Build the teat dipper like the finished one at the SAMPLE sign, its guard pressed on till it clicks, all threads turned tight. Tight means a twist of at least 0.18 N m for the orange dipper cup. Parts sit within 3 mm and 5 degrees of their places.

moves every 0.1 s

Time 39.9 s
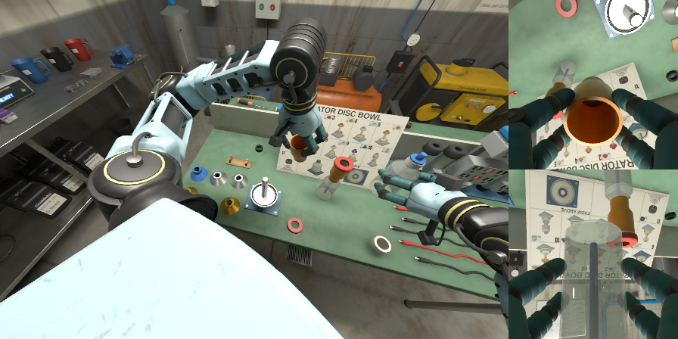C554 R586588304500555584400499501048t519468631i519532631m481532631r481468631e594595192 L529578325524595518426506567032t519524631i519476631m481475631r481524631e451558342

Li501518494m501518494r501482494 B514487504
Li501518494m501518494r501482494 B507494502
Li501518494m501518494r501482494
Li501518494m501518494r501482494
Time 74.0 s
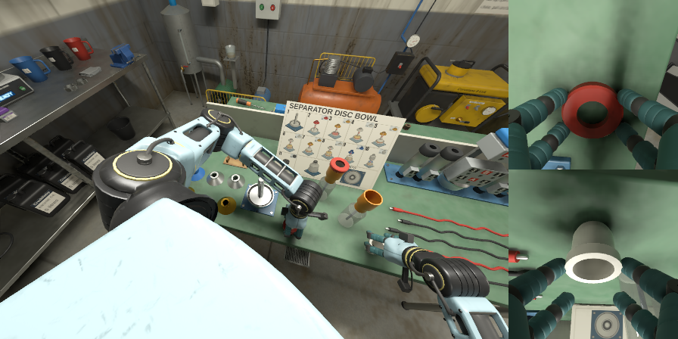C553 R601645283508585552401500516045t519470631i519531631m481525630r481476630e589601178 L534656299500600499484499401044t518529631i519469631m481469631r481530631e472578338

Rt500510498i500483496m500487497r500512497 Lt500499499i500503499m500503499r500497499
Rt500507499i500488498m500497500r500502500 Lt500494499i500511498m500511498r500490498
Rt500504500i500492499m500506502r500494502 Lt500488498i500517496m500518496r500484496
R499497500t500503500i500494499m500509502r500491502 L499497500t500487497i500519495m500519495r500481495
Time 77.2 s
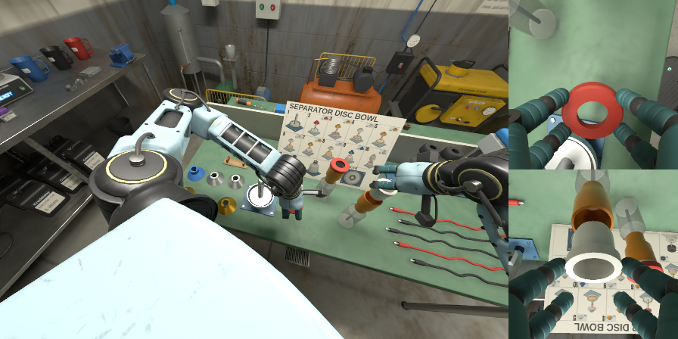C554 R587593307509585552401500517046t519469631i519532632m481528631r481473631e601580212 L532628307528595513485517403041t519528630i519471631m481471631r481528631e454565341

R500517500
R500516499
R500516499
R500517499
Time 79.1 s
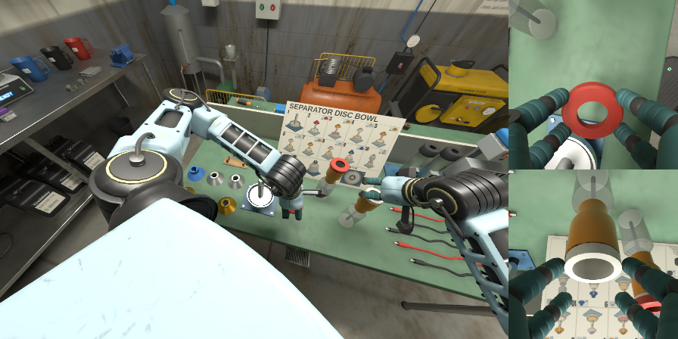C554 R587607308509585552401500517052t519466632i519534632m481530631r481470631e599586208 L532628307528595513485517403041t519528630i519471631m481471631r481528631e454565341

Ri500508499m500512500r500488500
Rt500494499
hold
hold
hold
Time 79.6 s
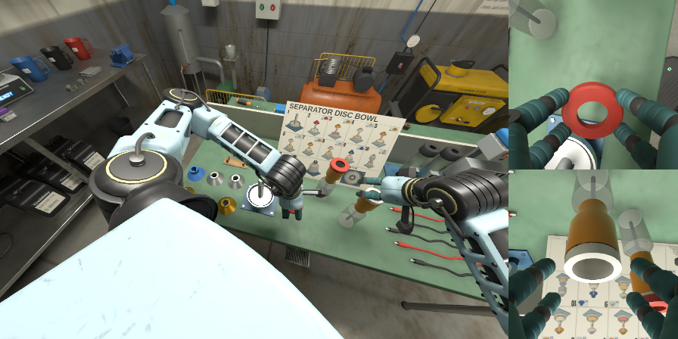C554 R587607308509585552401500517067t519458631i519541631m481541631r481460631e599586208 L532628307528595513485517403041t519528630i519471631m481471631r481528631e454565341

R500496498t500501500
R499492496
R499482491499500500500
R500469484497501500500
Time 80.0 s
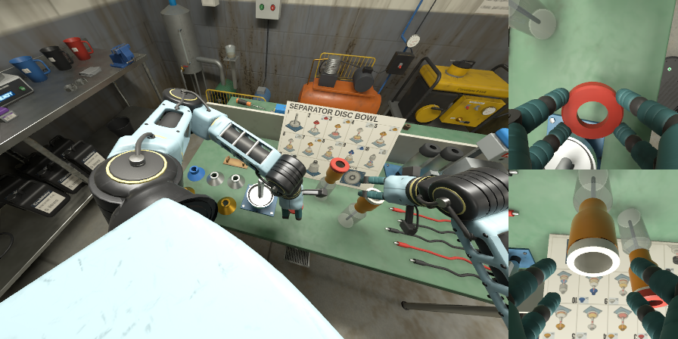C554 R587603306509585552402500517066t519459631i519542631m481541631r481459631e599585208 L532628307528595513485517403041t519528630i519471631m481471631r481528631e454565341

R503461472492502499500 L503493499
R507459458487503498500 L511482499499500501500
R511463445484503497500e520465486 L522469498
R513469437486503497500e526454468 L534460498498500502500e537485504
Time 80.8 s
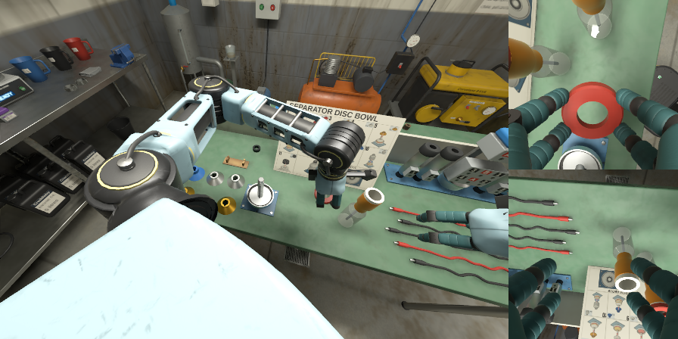C553 R594583269518594530403512522066t519459631i519542631m481541631r481459631e610563190 L553607306523597509485513402041t519528630i519471631m481471631r481528631e473558342

R510485440492502498500e499474450 L557467498496500506500i501519495m501518495r501482495
R508488451 L556472499495500511500
R506492466496501500500 L552476499495500514500
R503495481 L546480498495500515500
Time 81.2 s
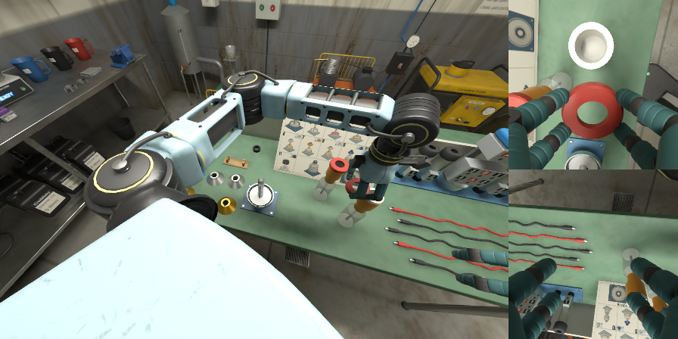C553 R597580254520595524404514523066t519459631i519542631m481541631r481459631e610556174 L570599306512599504484506401040t519528630i519471631m481471631r481528631e494553336

R501498492 L537484498496500512500
L529487499497500508500
L519491500498500504500t499489498i501519495m501518495r501482495
Li501519495m501518495r501482495
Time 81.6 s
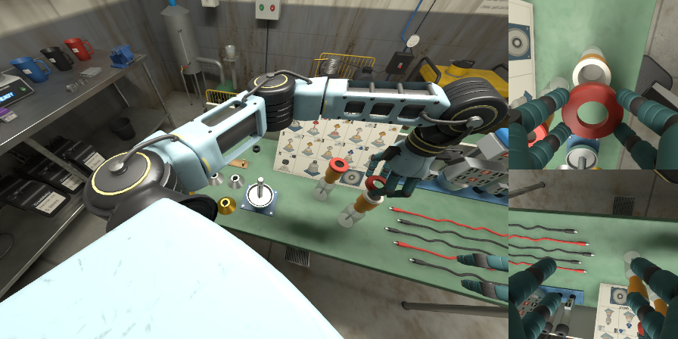C553 R597580252520595523404514523066t519459631i519542631m481541631r481459631e609556172 L582594305499600499483499401041t519528631i519471631m481471631r481528631e508550326

L502498500i501519495m501518495r501482495
Li501518495m501518495r501482495
Li501518495m501518495r501482495
Li501518495m501518495r501482495
Li501518495m501518495r501482495
hold
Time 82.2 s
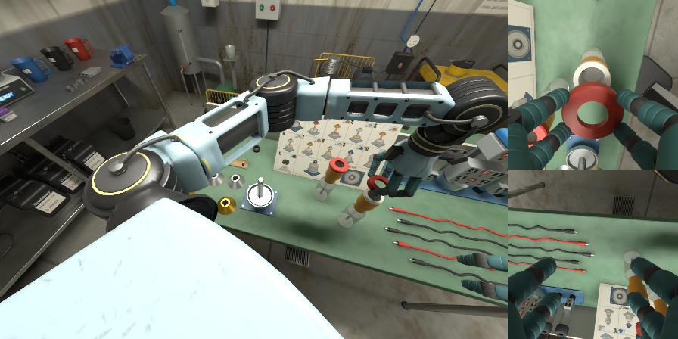C553 R597580252520595523404514523066t519459631i519542631m481541631r481459631e609556172 L583594305500600499483499401041t518528631i519471631m481471631r481528631e509549325

L498500501
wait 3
L501505500501500500500t500486496i501522493m501522493r501478493
L505511499t500478493i501534487m501534487r501466486
L508518498t500475491i501537484m501537484r501463483
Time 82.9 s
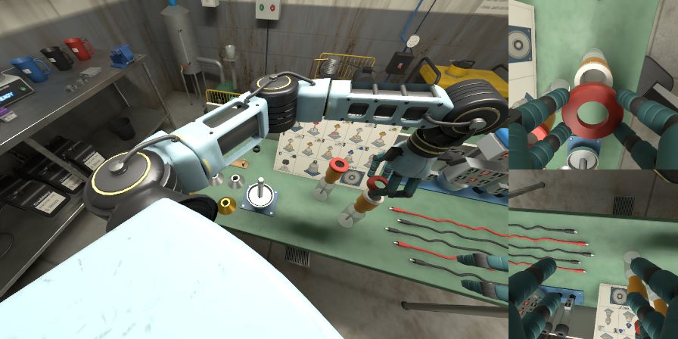C553 R597580252520595523404514523066t519459631i519542631m481541631r481459631e609556172 L583596305500600500483500401040t519527630i519471631m481471631r481527631e510550324

L508522498i501538483m501537483r501463483
L505522499i501538483m501537483r501463483
L502520499i501538483m501537483r501463483
L499516499
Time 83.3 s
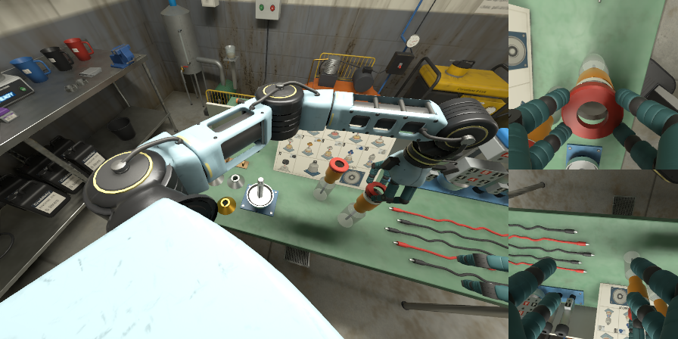C553 R597580252520595523404514523066t519459631i519542631m481541631r481459631e609556172 L586603305499600500483500401039t519527630i519472631m481472631r481527631e511553323

L498512500
L498510500
L498509500
L498509500
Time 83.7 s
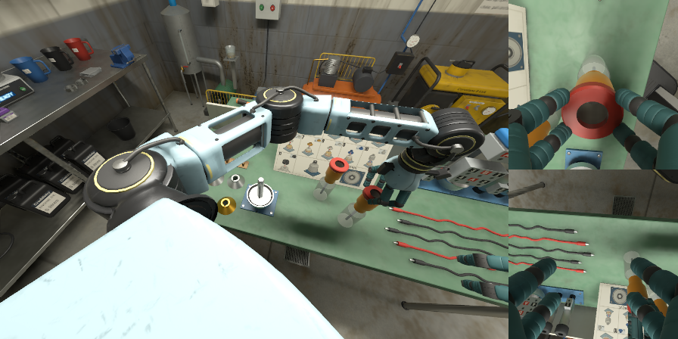C553 R597580252520595523404514523066t519459631i519542631m481541631r481459631e609556172 L586607305500600500483500401039t519527630i519472631m481472631r481527631e511555323

L498509500
L498511500i501538483m501537483r501464483
L499512500
hold
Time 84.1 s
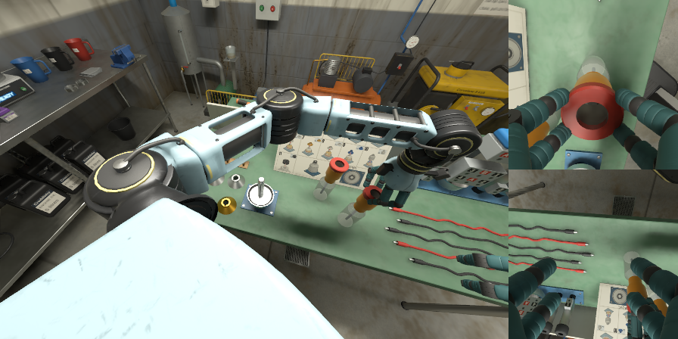C553 R598580252520595523404515523066t519459631i519542631m481541631r481459631e610556173 L587608305500600500483500401039t519526630i519471631m481472630r481527630e512555323

hold
hold
hold
L498514502
L498516502
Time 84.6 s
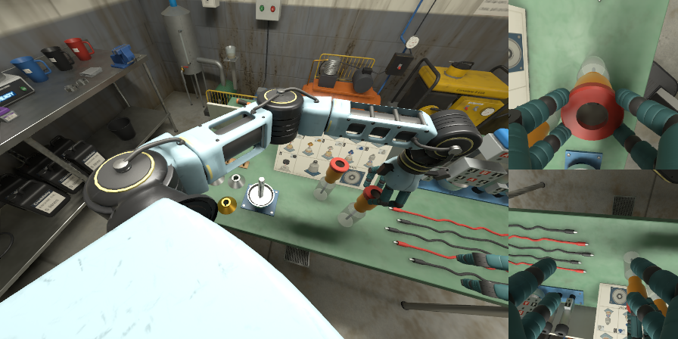C553 R598580253520595523404515523066t519459631i519542631m481541631r481459631e610556173 L587608305500600500483500401039t519526630i519472631m481472630r481527630e513555323

L498517502
hold
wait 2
L498512502
L498508502
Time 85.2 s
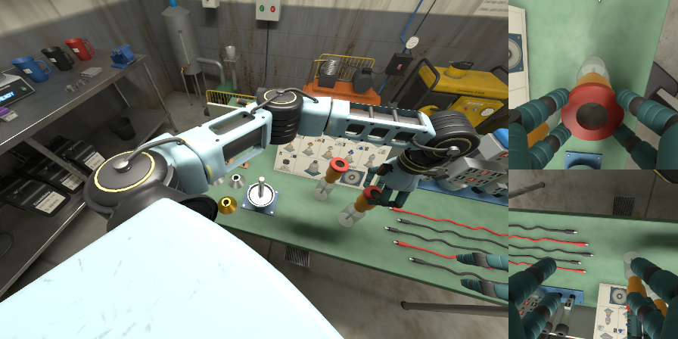C553 R598580253520595523404515523066t519459631i519542631m481541631r481459631e610556174 L587608305501600500483500401039t519526630i519472631m481472630r481527630e513555324

L498504502
L498500502
L498497502
L498494501
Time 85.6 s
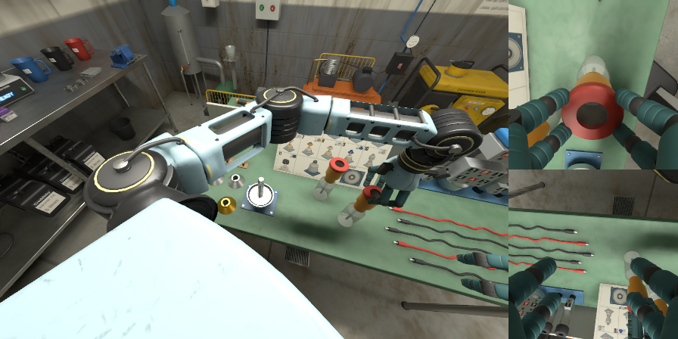C553 R598580252520595523404514523066t519459631i519542631m481541631r481459631e609556173 L586607305500600500483500401039t519526630i519472631m481472630r481527630e512555323

L498494500
hold
hold
hold
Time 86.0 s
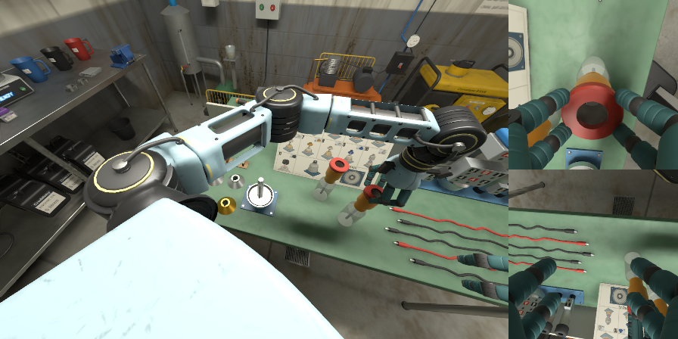C553 R597580252520595523404514523066t519459631i519542631m481541631r481459631e609555172 L586606305500600500483500401039t519526630i519472631m481472630r481527630e511554323

hold
hold
L498502500
L498505500
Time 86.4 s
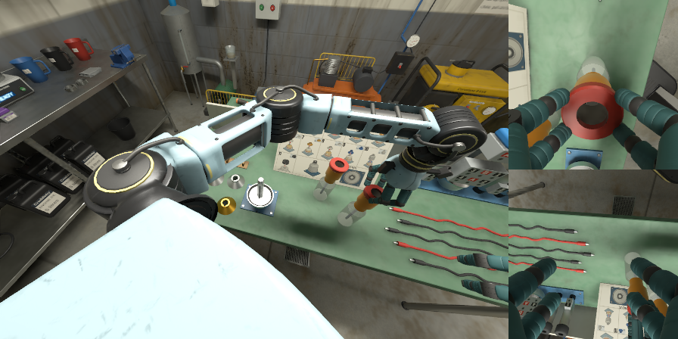C553 R597580252520595523404514523066t519459631i519542631m481541631r481459631e609556172 L586606305500600500483500401039t519526630i519472631m481472630r481527630e511554323

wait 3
Lt500482495i500530490m500529490r500472490
Lt500494499i500511498m500510498r500490498
Lt500501500i500499500m500499500r500501500
Lt500503500i500497500m500497500r500503500
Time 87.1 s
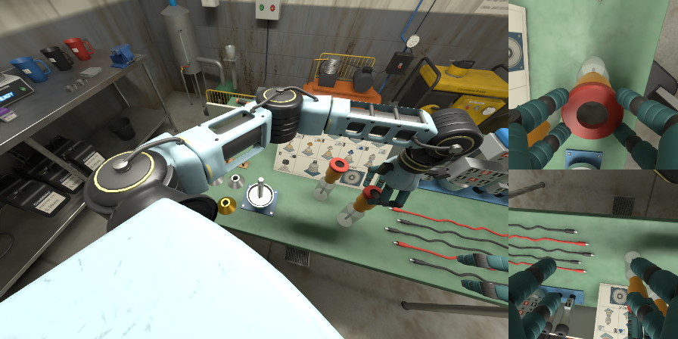C553 R597580252520595523404514523066t519459631i519542631m481541631r481459631e609556172 L586607305500600500483500401041t520528630i519470631m481471630r481528631e511555323

Lt500505500i500495500m500495500r500504500
Lt499511500i500490500m500490500r500511500
Lt499511500m500490500r500511500
Lt499507501i500495500m500494501r500507501
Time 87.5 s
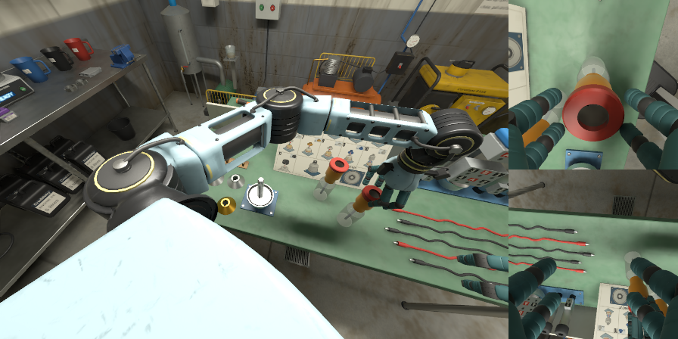C553 R597580252520595523404514523066t519459631i519542631m481541631r481459631e609556172 L586607305500600500483500401055t519535630i519464631m481464631r481534631e511555323

Lt500502501m500498501
hold
Lt500499500m500501500
hold
L498499500
L498495500
L498489500
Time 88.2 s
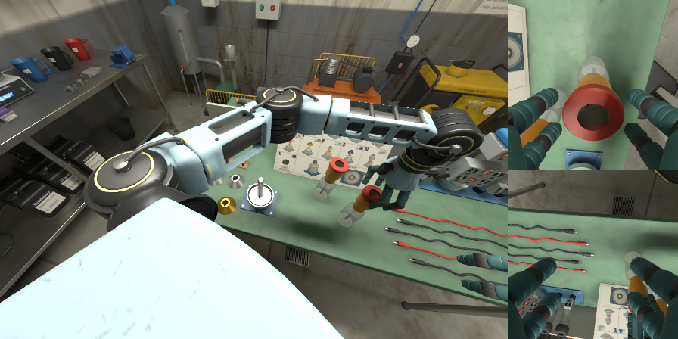C553 R597580252520595523404514523066t519459631i519542631m481541631r481459631e609556172 L586607305500600500483500401062t519539631i519461631m481461631r481539631e511555323

L496477500501500498500
L492466501502500496500
L480459504504500490500
L467458508505500486500
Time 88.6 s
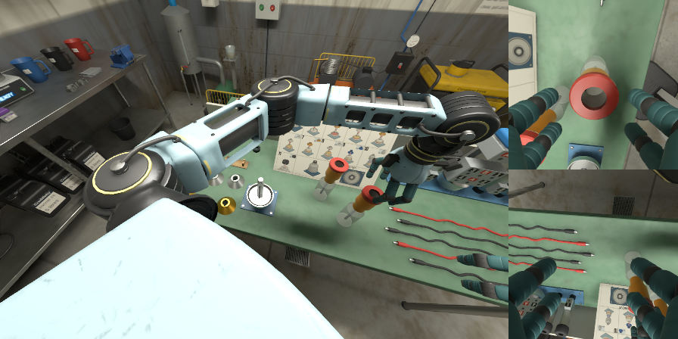C553 R597580252520595523404514523066t519459631i519542631m481541631r481459631e609556172 L584597305505600502483503401062t519539631i519461631m481461631r481539631e508550326

L453461512506500484500
L444465515506500485500
L441471515506500487500
L444476514505500489500
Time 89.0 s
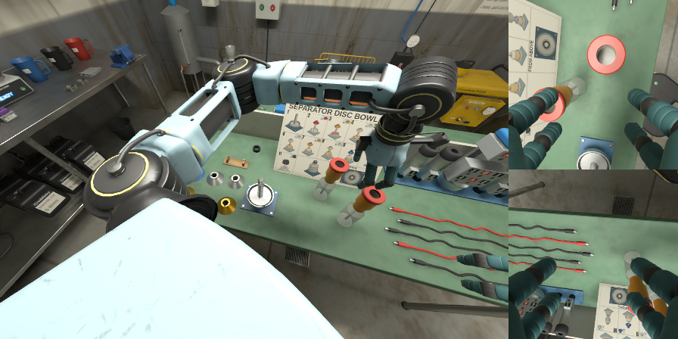C553 R597580252520595523404514523066t519459631i519542631m481541631r481459631e609556172 L568585310524597509485513402062t519539631i519461631m481461631r481539631e488547338

L455482511504500493500
L467487508502500496500
L481492505
hold
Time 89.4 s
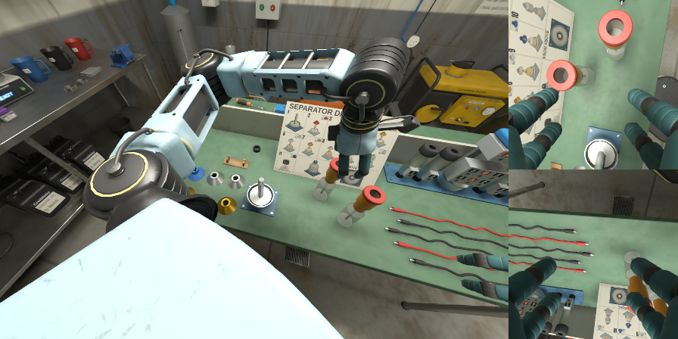C553 R598580252520595523404514523066t519459631i519542631m481541631r481459631e610556172 L557580313531594513486518403062t519539631i519461631m481461631r481539631e475546342

hold
hold
hold
hold
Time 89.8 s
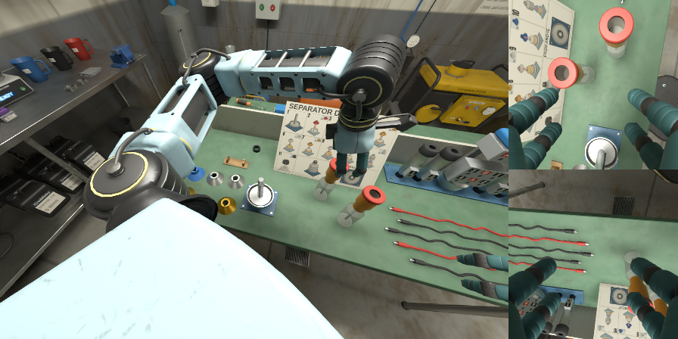C553 R597580252520595523404514523066t519459631i519542631m481541631r481459631e609556172 L555579314530594513486517403062t519539631i519461631m481461631r481539631e474546342

hold
hold
L499500499
hold
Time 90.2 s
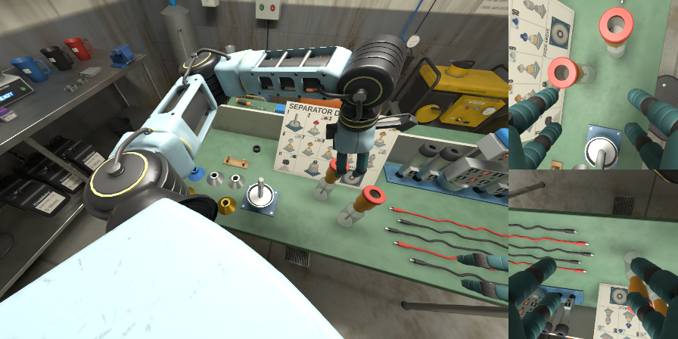C553 R597580252520595523404514523066t519459631i519542631m481541631r481459631e609556172 L556579314530595513486517403062t519539631i519461631m481461631r481539631e474546342

hold
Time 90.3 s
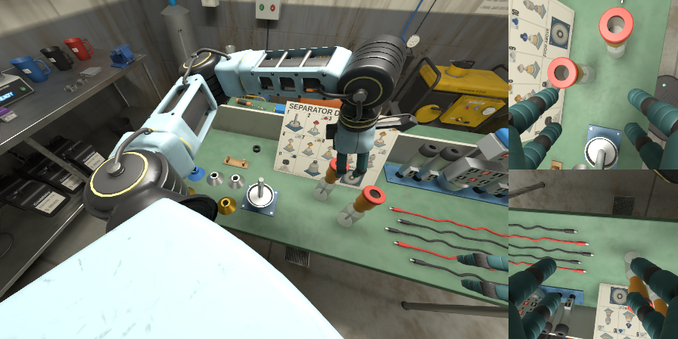C553 R597580252520595523404514523066t519459631i519542631m481541631r481459631e609556172 L556579314530595513486517403062t519539631i519461631m481461631r481539631e474546342

hold
hold
hold
hold
L499499499
done
